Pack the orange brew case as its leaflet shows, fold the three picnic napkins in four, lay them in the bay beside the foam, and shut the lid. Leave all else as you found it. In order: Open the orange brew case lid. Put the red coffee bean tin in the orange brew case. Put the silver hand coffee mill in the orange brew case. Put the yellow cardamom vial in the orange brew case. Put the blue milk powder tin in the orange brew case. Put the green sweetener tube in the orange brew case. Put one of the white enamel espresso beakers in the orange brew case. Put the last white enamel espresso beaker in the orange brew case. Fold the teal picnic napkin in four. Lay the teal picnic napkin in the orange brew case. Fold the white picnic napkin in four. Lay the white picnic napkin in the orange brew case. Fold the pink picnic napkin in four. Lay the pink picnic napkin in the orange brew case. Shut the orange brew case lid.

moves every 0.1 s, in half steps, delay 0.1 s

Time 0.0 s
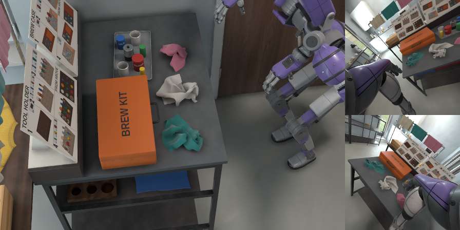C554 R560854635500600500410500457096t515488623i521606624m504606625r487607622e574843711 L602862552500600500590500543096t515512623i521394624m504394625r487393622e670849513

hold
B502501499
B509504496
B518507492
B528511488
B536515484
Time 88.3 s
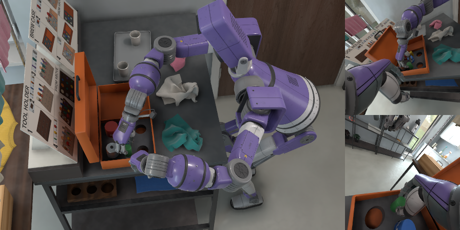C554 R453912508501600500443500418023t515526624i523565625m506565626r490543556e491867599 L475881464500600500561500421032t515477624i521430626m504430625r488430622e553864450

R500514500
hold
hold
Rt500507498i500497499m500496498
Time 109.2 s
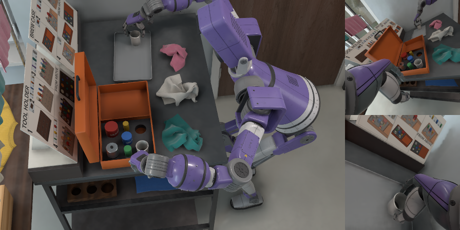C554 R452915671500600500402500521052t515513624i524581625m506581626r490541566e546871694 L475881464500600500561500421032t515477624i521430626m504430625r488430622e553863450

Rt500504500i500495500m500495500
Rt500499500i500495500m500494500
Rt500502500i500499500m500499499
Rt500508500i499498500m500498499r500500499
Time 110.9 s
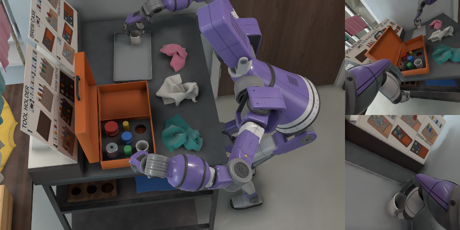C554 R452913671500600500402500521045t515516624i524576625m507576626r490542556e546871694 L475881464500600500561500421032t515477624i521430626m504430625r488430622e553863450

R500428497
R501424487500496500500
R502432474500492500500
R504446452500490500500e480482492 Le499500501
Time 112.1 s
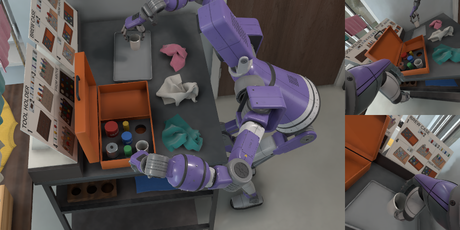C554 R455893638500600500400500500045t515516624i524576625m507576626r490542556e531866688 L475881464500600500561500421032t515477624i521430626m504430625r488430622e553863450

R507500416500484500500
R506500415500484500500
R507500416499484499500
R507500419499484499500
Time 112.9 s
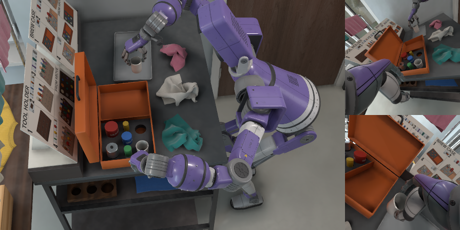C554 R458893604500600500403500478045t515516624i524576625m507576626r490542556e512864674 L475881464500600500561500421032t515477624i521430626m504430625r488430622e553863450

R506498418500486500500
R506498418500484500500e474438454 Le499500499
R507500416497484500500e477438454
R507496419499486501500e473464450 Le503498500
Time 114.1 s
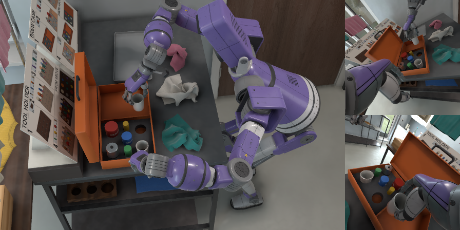C554 R463893552500600500415500447045t515516624i524576625m507576626r490542556e493852638 L475881464500600500561500421032t515477624i521430626m504430625r488430622e553862450

R505530431499490501500
R504546452499492501500
R503556476497492500500
R501550493
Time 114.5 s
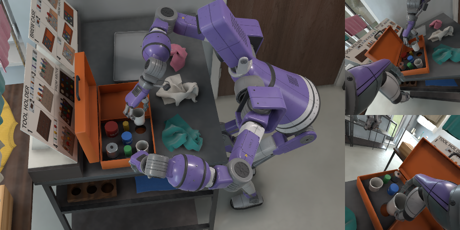C554 R464900539500600500419500441045t515516624i524576625m507576626r490542556e490857629 L475881464500600500561500421032t515477624i521430626m504430625r488430622e553862450

R500534500500496500500
R500518500
hold
hold
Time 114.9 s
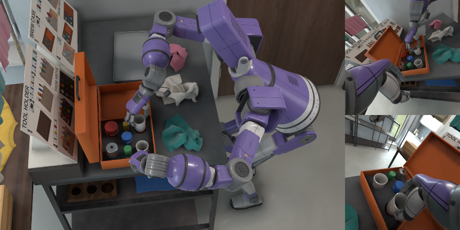C554 R464906539500600500421500439045t515516624i524576625m507576626r490542556e490860629 L475881464500600500561500421032t515477624i521430626m504430625r488430622e553862450

hold
R503504500500500503500
R504508498502500504500
R504510498502500504500
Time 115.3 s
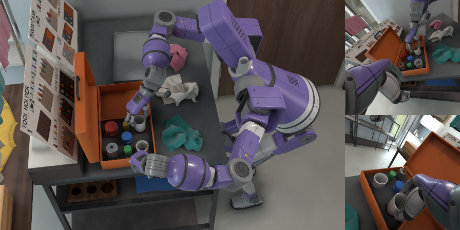C554 R464907539499600500421499439045t515516624i524576625m507576626r490542556e490860629 L475881464500600500561500421032t515477624i521430626m504430625r488430622e553862450

R500510500
R500512500
R500510500
R500506500
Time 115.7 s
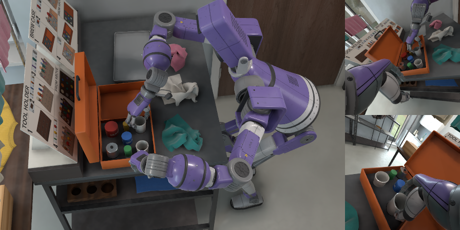C554 R464909538498600501421499439045t515516624i524576625m507576626r490542556e489861629 L475881464500600500561500421032t515477624i521430626m504430625r488430622e553862450

hold
hold
R500508500
R500514500
R500518500
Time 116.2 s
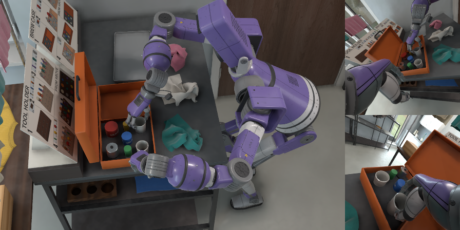C554 R464911539498600501421499439045t515516624i524576625m507576626r490542556e489862629 L475881464500600500561500421032t515477624i521430626m504430625r488430622e553862450

R500516500
R500514500
R500512500
hold
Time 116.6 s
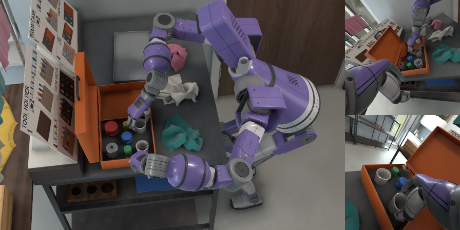C554 R464914539498600501421499439045t515516624i524576625m507576626r490542556e489864629 L475881464500600500561500421032t515477624i521430626m504430625r488430622e553862450

hold
R500502500
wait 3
Rt501506499i499497499m500497499
Rt500499500i500499500m500499500
Ri500501500m500501500
Rt500499500i500502500m500502500
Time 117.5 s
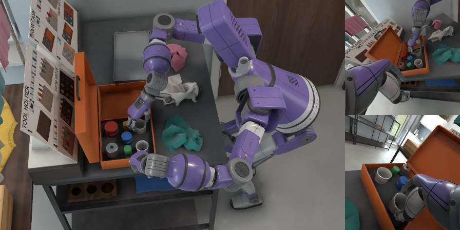C554 R464915538498600501421499439047t515514624i524577625m507577626r490542556e489864629 L475881464500600500561500421032t515477624i521430626m504430625r488430622e553862450

Rt500498500i500503500m500503500
Rt500497500i500503500m500503500
Rt500494500i500506500m500507500r500499504
Rt500496500m500505500r500499505
Rr500500507
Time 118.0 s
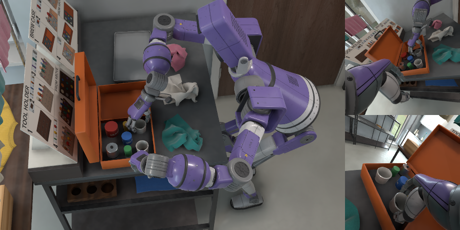C554 R464915538498600501421499439058t515510624i524583625m507584626r490541559e489864629 L475881464500600500561500421032t515477624i521430626m504430625r488430622e553862450

Rr500499506
Rr500499505
hold
hold
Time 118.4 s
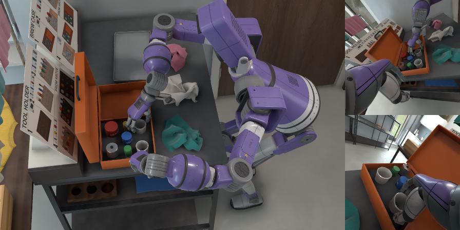C554 R464915538498600501421499439060t515509624i524584625m507584626r490540565e489864629 L475881464500600500561500421032t515477624i521430626m504430625r488430622e553862450

hold
R500480500
R501460499t500504500i500497500m500497500
R503444500i499498500m499498499
R507438504t500508500i499496500m499496499r500500499e507458504
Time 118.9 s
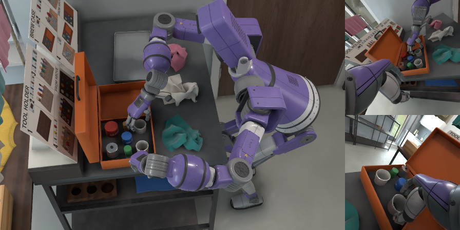C554 R464910538498600501421498439057t515510624i524583625m507583626r490540566e489860629 L475881464500600500561500421032t515477624i521430626m504430625r488430622e553862450

R517432514500500497500t500504500i500496500m500496500r500500501
R528438520498500496500i500498500m500498500r500500501
R523460516498500496500t500506500i500496500m500496500r500500499
Rt500500501i500499500m500499500r500499500
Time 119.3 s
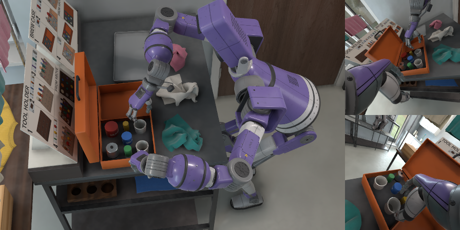C554 R468897541499600500421499439048t515515624i524579625m506579625r490540566e491853633 L475881464500600500561500421032t515477624i521430626m504430625r488430622e553862450

R501500501t500504500i500497500m500497500r500500499
Rt500498500i501500500m500500501r500500501
Ri501500500 L500500500
Ri500501500m500501500
R499502499
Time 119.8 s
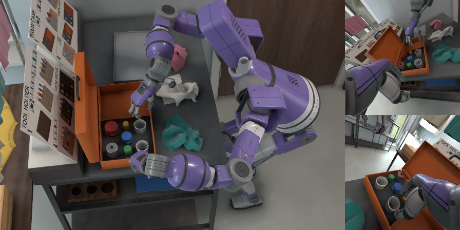C554 R469896542500600500421500439046t515517624i524577625m506578626r490540566e491853633 L475881464500600500561500421032t515477624i521430626m504430625r488430622e553862450

Re501494499 L500502500e501494499
Re503490500 Le504490498
Re501490501 Le507486498
Re501490501 Le507486498
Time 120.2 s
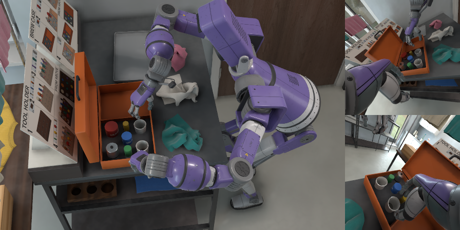C554 R469896542500600500421500439046t515516624i524578625m506578625r490540566e492852633 L476881464501600500561499421032t515477624i521430626m504430625r488430622e554861450

Re503486500 Le508480500
R500504500e503484500 Le508478497
Re503484500 L500502500e508476500
Re503482500 Le508476497
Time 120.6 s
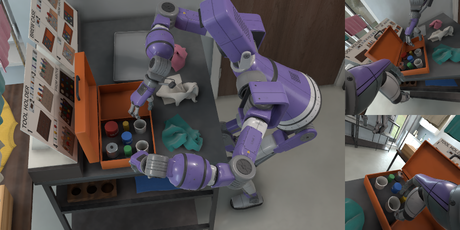C554 R469896541500600500421500439046t515516624i524578625m506578625r490540566e492848633 L475881464500600500561499421032t515477624i521430626m504430625r488430622e556856450

Re500484500 Le508478500
Re503484500 Le507478501
Re503486500 Le506478500
Re503484500 Le506478500
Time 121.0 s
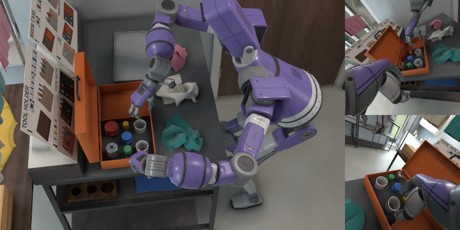C554 R469896541500600500421500439046t515516624i524578625m506578625r490540566e493845633 L475881464501600500561499421032t515477624i521430626m504430625r488430622e557852449

Re503484500 Le506478500
Re503484500 Le506478500
Re503486500 Le506478500
Re504484498 Le504476501
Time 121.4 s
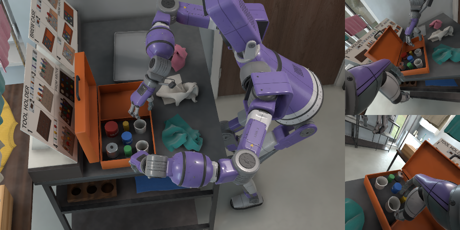C554 R469897541500600500421500439046t515516624i524578625m506578625r490540566e493842632 L475881464500600500561500421032t515477624i521430626m504430625r488430622e558847449

Re504480498 Le504472501
Re506476497 Le504466501
Re506476497 Le504464501
Re506476497 Le504464501
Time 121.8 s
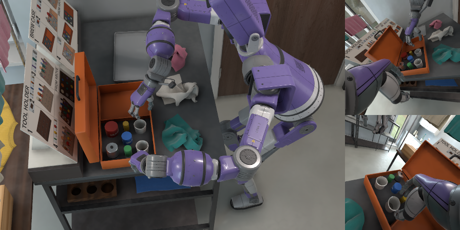C554 R469896541500600500421500439046t515516624i524578625m506578625r490540566e494837632 L475881464501600500561500421032t515477624i521430626m504430625r488430622e559840450

Re506480497 Le503470503
Re507478496 Le502468504
Re508476494 Le502464504
Re508476494 Le500464506
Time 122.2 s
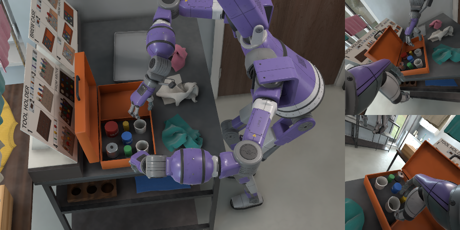C554 R469896541500600500421500439046t515516624i524578625m506578625r490540566e496832631 L475881464500600500561500421032t515477624i521430626m504430625r488430622e560834450

Re507480496 L500500500e499472504
R501500501e507486496 Le499478504
R500498500e506488497 Le500482503
Re506486497 L500494500e500484503
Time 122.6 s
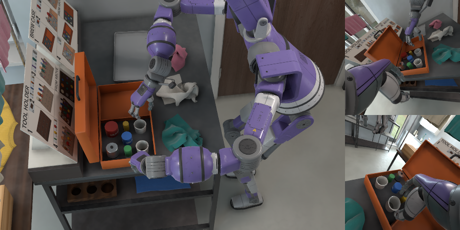C554 R469896541500600500421500439046t515516624i524578625m506578625r490540566e497829630 L475881464500600500561500421032t515477624i521430626m504430625r488430622e560828451

R500500500 Le500490503
R500494500
hold
hold
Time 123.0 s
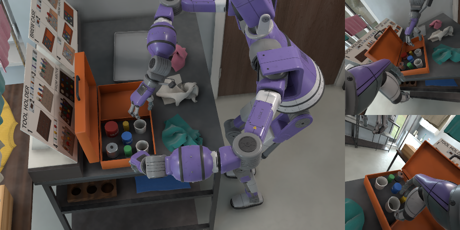C554 R469896542500600500421500439046t515516624i524578625m506578625r490540566e498827629 L476881464501600500561499421032t515477624i521430626m504430625r488430622e560827452

hold
hold
hold
B498500500
R500500500 B490503500
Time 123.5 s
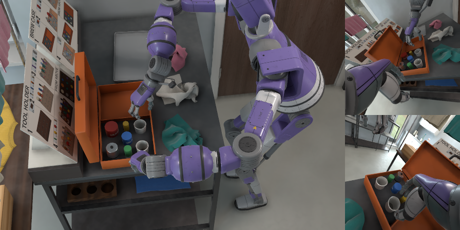C554 R469896542500600500421500439046t515516624i524578625m506578625r490540566e498827629 L476881464500600500561500421032t515477624i521430626m504430625r488430622e560827452

L500498500 B477508500
B462512499
B450516499
B444518499
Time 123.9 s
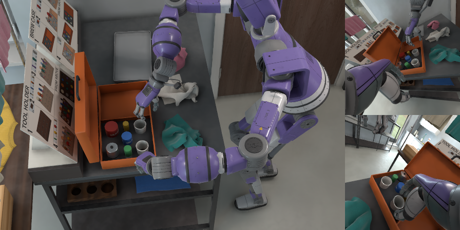C554 R480897540500600500421500439046t515516624i524578625m506578625r490540566e512827627 L486881462501600500561499421032t515477624i521430626m504430625r488430622e573827449

B441519499
B444518499
R497500500 B451516499
B462513499
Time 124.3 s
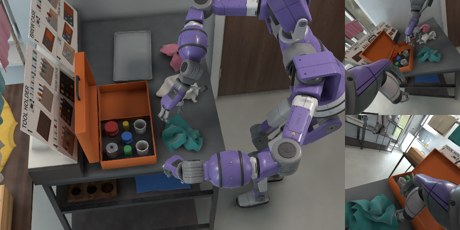C554 R505896535500600500421500439046t515516624i524578625m506578625r490540566e536827623 L511881458500600500561500420032t515477624i521430626m504430625r488430622e597827445

B476508499
L493502502
hold
hold
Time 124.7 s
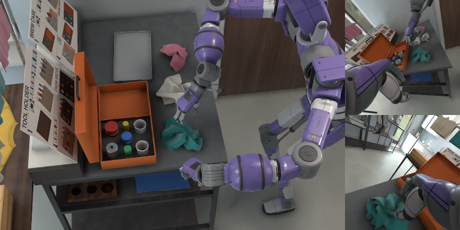C554 R514896534500600500420500439046t515516624i524578625m506578625r490540566e543827622 L520880456500600500560500420032t515477624i521430626m504430625r488430622e603827444

hold
hold
hold
hold
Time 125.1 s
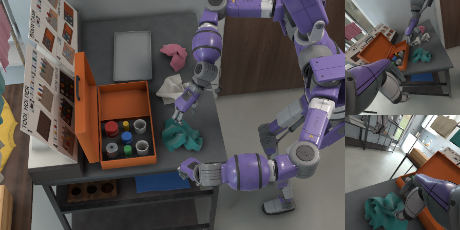C554 R513896534500600500420500439046t515516624i524578625m506578625r490540566e542827622 L519881456500600500560500420032t515477624i521430626m504430625r488430622e603827444

hold
R501500499
R506502497498502496500
R512504493495504490500
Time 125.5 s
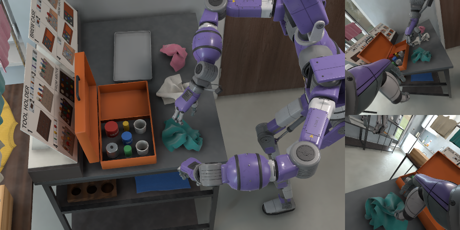C554 R513896534500600500420500439046t515516624i524578625m506578625r490540566e543828621 L519881456500600500560500420032t515477624i521430626m504430625r488430622e603827444

R521506489490504485500
R531508485485506478500
R539508479482510469500
R546506472478514463500e501518501
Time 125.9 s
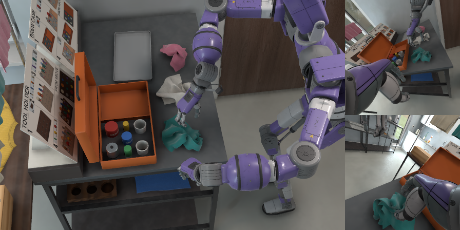C554 R519898531513599492418506442046t515516624i524578625m506578625r490540566e543831622 L519881457500600500560500420032t515477624i521430626m504430625r488430622e603827444

R553504467476516456500
R555496464472518451500
R557486460467522444500e506530505
R558478456465526437500e507532507
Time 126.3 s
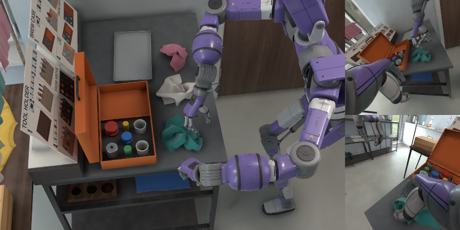C554 R531897523541586471416523450046t515516624i524578625m506578625r490540566e544836623 L519881456500600500560500420032t515477624i521430626m504430625r488430622e603827444

R551466454464528433500e507534507
R545456455464532428500e510540510
R533444456461536422500e512542511
R520434458460540416500e515542511
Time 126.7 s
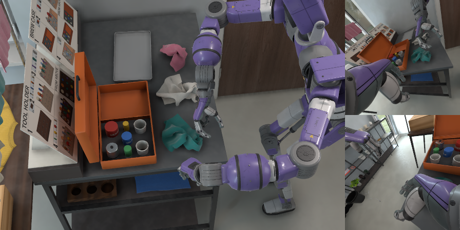C554 R542888513565548442425551458046t515516624i524578625m506578625r490540566e546843625 L519881456500600500560500420032t515477624i521430626m504430625r488430622e603827444

R503430467460540414500e516542512
R484426476463542411500e516538512
R464430486464544406500e517538514
R447436495466544402500e517536514
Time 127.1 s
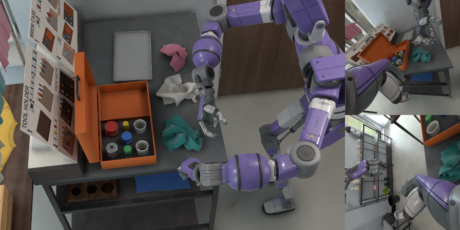C554 R541871505555489417455579459046t515516624i524578625m506578625r490540566e549851627 L519881456500600500560500420032t515477624i521430626m504430625r488430622e603827444

R434446506468544399500e517532514
R423458515470542398500e516528515
R414472524471542396500e516526515
R412490533472540395500e516524515
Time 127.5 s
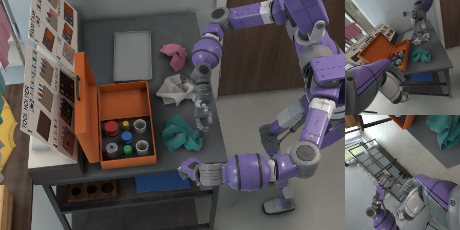C554 R524858507502447415502585447046t515516624i524578625m506578625r490540566e552857630 L519881457500600500560500420032t515477624i521430626m504430625r488430622e603827444

R414504540474538393500e516522515
R418522544475536395500e515520514
R425538545475534395500e515520514
R434548547474534393500
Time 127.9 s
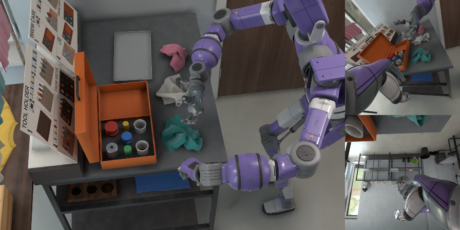C554 R504861516441456432541556428046t515516624i524578625m506578625r490540566e555861633 L519881456500600500560500420032t515477624i521430626m504430625r488430622e603827444

R443556546472532392500
R455562545472532392500
R466562542471530393500e513516507
R479566537474530393500e513518504
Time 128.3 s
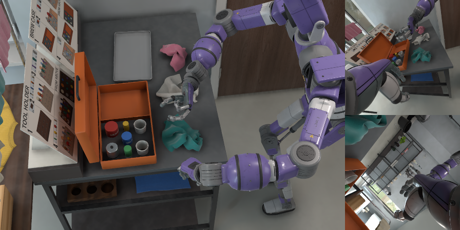C554 R492875526411505455546503411046t515516624i524578625m506578625r490540566e557864635 L519881456500600500560500420032t515477624i521430626m504430625r488430622e603827444

R488562533477528396500e510512501
R498560531481526403500e504506501
R504558531490524408500e499498501
R512560534499520414500e494492500
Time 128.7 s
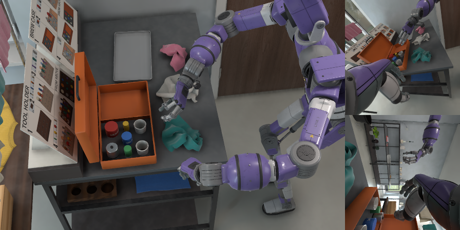C554 R491890533428561466515466407046t515516624i524578625m506578625r490540566e558865636 L519881456500600500560500420032t515477624i521430626m504430625r488430622e603827444

R517550535509516423500
R520544540516512433500
R521536542521508443500
R521526545523502455500
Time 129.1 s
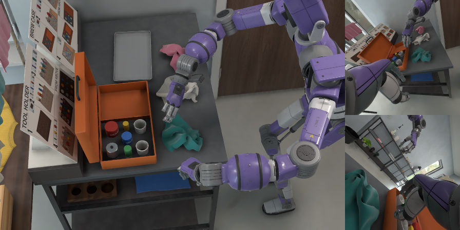C554 R496901542466591478487472405046t515516624i524578625m506578625r490540566e556861635 L519881456500600500560500420032t515477624i521430626m504430625r488430622e603827444

R518518545521500463500e482468502
R516510542520500470500e483466503
R514504535518500475500e486472500
R511502529515498481500e490480499
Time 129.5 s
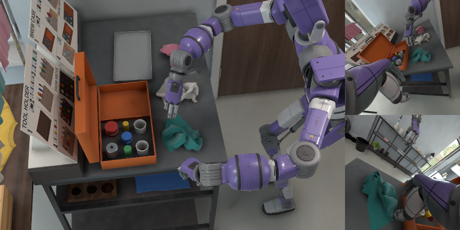C554 R500905551490599493481491402046t515516624i524578625m506578625r490540566e553855636 L519880457500600500560500420032t515477624i521430626m504430625r488430622e603827444

R508502524511498485500e492486500
R506500517507500490500e494488500
R505500510505500494500e497494500
R500498503
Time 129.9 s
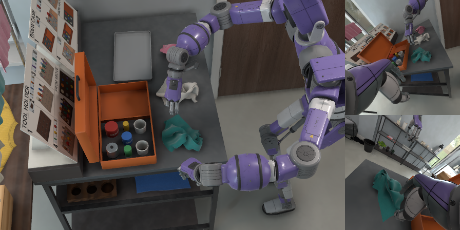C554 R503905556500600499482499402046t515516624i524578625m506578625r490540566e552853636 L519880456500600500560500420032t515477624i521430626m504430625r488430622e603827444

hold
hold
hold
R501534499500498500500t500504500i500496500m500496500
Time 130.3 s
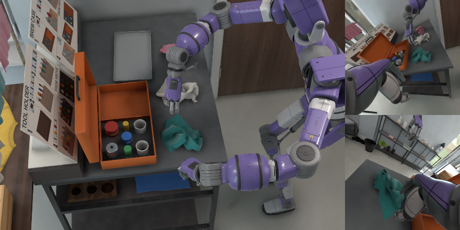C554 R502905556500600500482500402046t515516624i524578625m506578625r490540566e552853636 L519881457500600500560500420032t515477624i521430626m504430625r488430622e603827444

R501566499499494499500t500505500i500495500m500495500
R501586499499492499500
R501580499499494501500t500504500r500500499
R501564499t500501500i500499500m500499500r500499500
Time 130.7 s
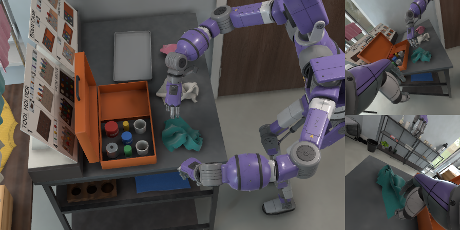C554 R503918556501600500486500401037t515521624i524573625m506573625r490540566e554860632 L519881456500600500560500420032t515477624i521430626m504430625r488430622e603827444

R500548500t500503500i500498500m500498500r500500499
R500530500500500500500t500499500i500499500m500499500r500500501
R500520500
R500508500i500501500m500501500
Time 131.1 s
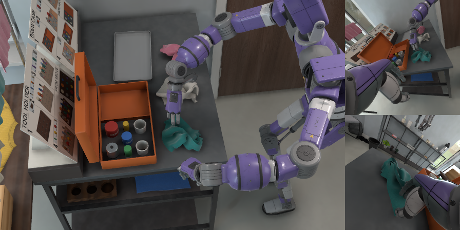C554 R503927556500600500486500401034t515522624i524571625m506572625r490540566e555863629 L519881456500600500560500420032t515477624i521430626m504430625r488430622e603827444

hold
hold
Rt499500500
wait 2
R500504503497500500500t499499500
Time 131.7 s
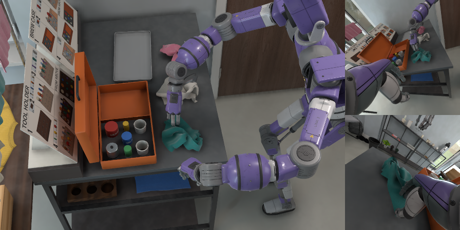C554 R503927555500600500486500401035t515522624i524572625m506572625r490540566e555863629 L519881456500600500560500420032t515477624i521430626m504430625r488430622e603827444

R500504503494500500500t499502500i500497500m500498500
Rt500509498i499495499m500496499r500500499
Rt501520495i499491498m500491497r500500497
Rt502529492i499487497m500487496
